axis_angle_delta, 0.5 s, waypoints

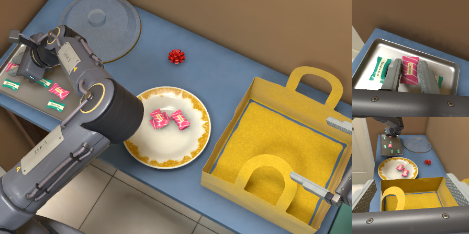R 503 -232 289, 8 93 -37, 99 -1 17, 110. L 394 490 21, -31 68 -67, 91 41 0, 27. Camera 98 -222 1124, 34 25 -91, 58 -81 0

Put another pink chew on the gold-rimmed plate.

right position: 0.0 0.0 0.0; rotation: -0.54 -0.84 -0.01 0.1
left position: 0.5 -3.5 4.5; rotation: 0.00 -0.03 -1.00 3.1; gripper: 2.6
